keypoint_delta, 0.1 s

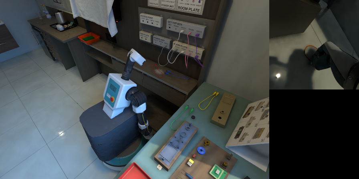R 170 1628 691, -5 100 -4, 97 4 -23, 1, tips 15 34 125, 16 58 125, 6 43 75, -10 40 67, -21 39 60. Base. Camera 1643, -5 68 73, 100 7 0

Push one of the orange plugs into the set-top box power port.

R496504501501499501492499503t499505500i500497501m500500500r500500500l500500500 B500500500
